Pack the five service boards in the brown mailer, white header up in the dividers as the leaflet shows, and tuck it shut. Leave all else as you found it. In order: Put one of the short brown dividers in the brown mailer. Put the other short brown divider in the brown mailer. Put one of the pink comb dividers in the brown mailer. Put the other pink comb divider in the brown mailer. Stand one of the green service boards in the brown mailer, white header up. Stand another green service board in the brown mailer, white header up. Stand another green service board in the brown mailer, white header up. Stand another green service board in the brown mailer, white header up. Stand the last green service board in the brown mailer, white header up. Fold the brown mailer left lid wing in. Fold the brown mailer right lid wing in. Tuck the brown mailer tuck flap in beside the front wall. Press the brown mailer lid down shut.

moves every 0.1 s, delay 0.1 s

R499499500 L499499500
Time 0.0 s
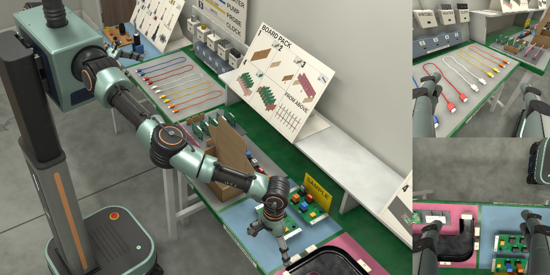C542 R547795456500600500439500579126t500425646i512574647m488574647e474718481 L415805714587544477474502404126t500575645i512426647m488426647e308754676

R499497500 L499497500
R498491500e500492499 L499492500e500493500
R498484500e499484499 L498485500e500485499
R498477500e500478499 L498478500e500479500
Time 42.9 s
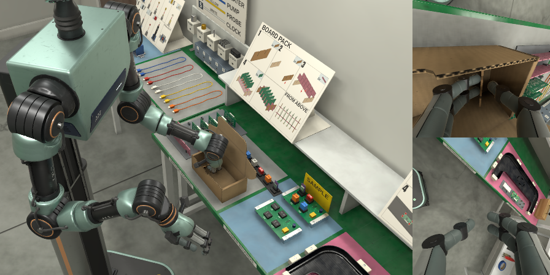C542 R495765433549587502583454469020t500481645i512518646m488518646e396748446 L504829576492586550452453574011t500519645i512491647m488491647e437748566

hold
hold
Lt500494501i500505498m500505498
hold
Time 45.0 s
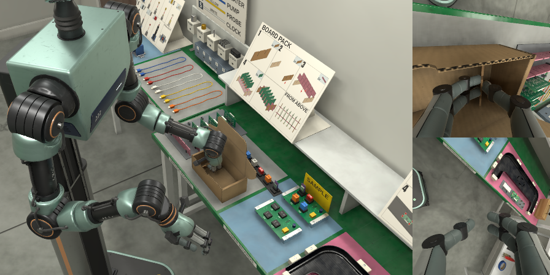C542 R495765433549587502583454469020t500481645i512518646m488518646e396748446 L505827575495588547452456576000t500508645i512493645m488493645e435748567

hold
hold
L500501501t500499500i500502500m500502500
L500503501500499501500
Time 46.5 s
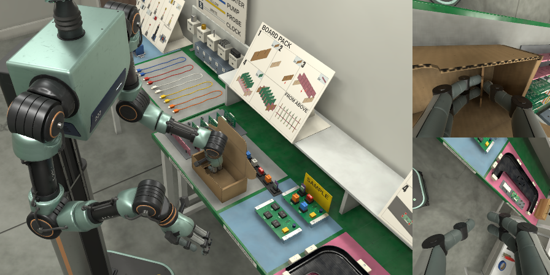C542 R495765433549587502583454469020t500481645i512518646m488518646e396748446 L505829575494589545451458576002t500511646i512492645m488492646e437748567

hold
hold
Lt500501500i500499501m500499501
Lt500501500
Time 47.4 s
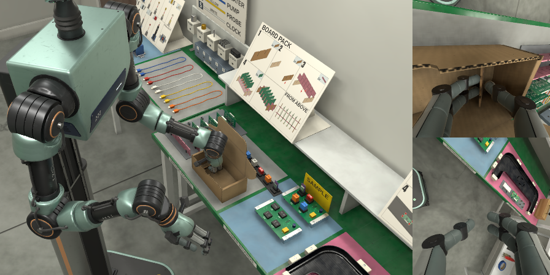C542 R495765433549587502583454469020t500481645i512518646m488518646e396748446 L505829575494589545451458576007t500515645i512490646m488490647e437748567

L498499501504497502500
L498498503508495505500
L498498502509494506500
L498498502508494505500
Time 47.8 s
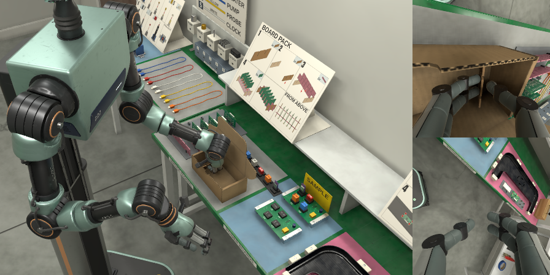C542 R495765433549587502583454469020t500481645i512518646m488518646e396748446 L505828576488585551450450570010t500517646i512490646m488490647e440748565

L497499503506496503500
L497499504503498502500
L497499503501499501500
L498499503
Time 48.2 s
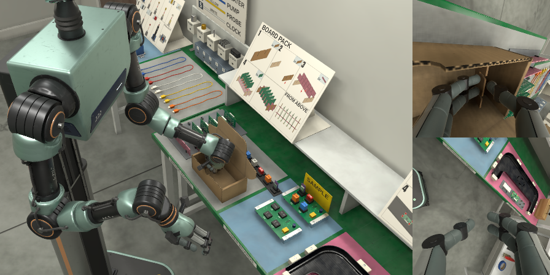C542 R495765433549587502583454469020t500481645i512518646m488518646e396748446 L504828577481580557449443564010t500517646i512490646m488490647e445748563

hold
hold
L500499499
hold
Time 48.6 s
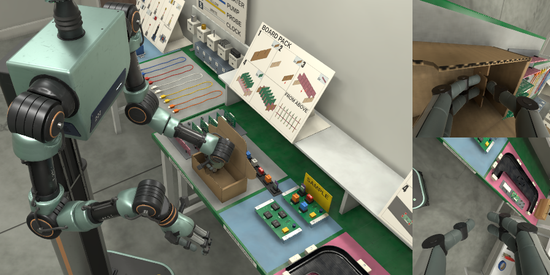C542 R495765433549587502583454469020t500481645i512518646m488518646e396748446 L503828577481580557448443564010t500517646i512490646m488490647e445748563

hold
hold
hold
L500488498
L501476496500499499500
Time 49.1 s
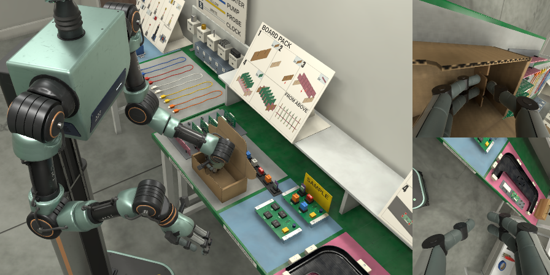C542 R495765433549587502583454469020t500481645i512518646m488518646e396748446 L503828577481580557448443564010t500517646i512490646m488490647e445748563

L496470495501495493500
L489469496503490487500
L481471498503485482500
L476474502503482478500
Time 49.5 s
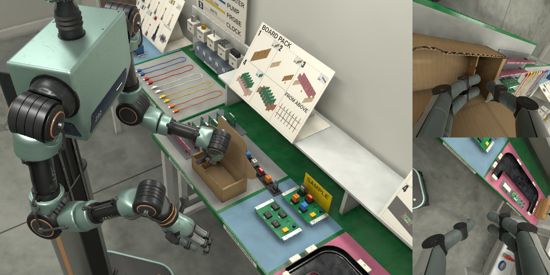C542 R496765433549587502583454469020t500481645i512518646m488518646e396748446 L501815575486581557435449557010t500517646i512490646m488490647e437748563

L475483510502481476500
L475491518501480475500
L477498523499481475500
L478503524497482476500
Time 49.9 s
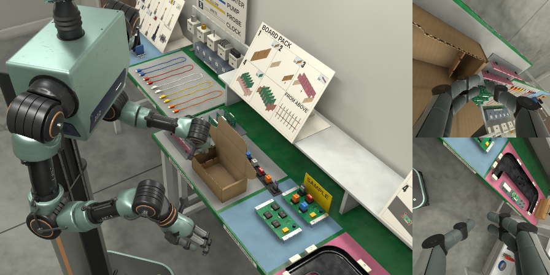C542 R495765433549587502583454469020t500481645i512518646m488518646e396748446 L491809580499583556409477534010t500517646i512490646m488490647e418746566

L479505526495482476500
L480506527492482476500
L480506528489481476500
L479507528487481478500
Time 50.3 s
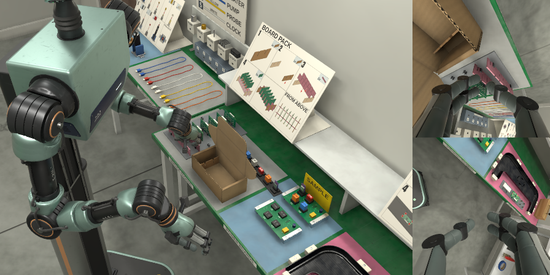C542 R495765433549587502583454469020t500481645i512518646m488518646e397748446 L483811591515586549401513508010t500517646i512490646m488490647e403740581

L480507529485482481500
L480507530482482483500
L479508532480481485500
L479510532480481489500
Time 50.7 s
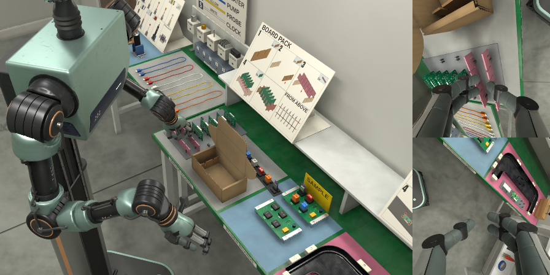C542 R495765433549587502583454469020t500481645i512518646m488518646e397748446 L475815603528590534410537476010t500517646i512490646m488490647e396725607

L483512526484486493500
L488513519488490495500
L493509510493495497500
L498502502498498499500
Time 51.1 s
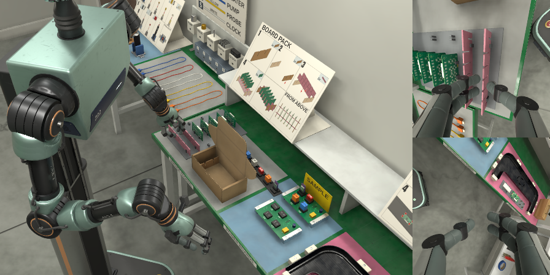C542 R495765433549587502583454469020t500481645i512518646m488518646e396748446 L469820613532593520421537451010t500517646i512490646m488490647e400710625

hold
L500499499
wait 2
L500500499
hold
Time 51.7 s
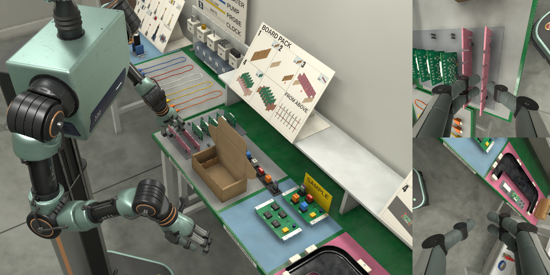C542 R495765433549587502583454469020t500481645i512518646m488518646e396748446 L469820613532593520421537451010t500517646i512490646m488490647e401709626

hold
hold
L500505499t500505500i500489500m500489500
L500511499
